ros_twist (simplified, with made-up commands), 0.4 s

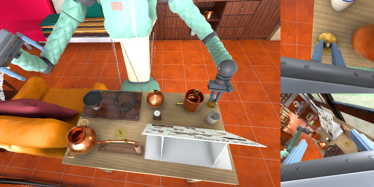R 682 -260 484, 34 86 -38, 79 -48 -37, 110. L 567 526 48, 30 -6 -95, -18 -98 0, 21. Camera 1022 148 762, -58 -8 -81, -3 100 -8

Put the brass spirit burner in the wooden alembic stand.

right_twist: {linear: {x: 0.000, y: 0.000, z: 0.000}, angular: {x: 0.00, y: 0.00, z: 0.00}}
right_gripper: {position: 0.110}
left_twist: {linear: {x: 0.000, y: 0.001, z: 0.076}, angular: {x: 0.00, y: 0.00, z: 0.00}}
left_gripper: {position: 0.013}
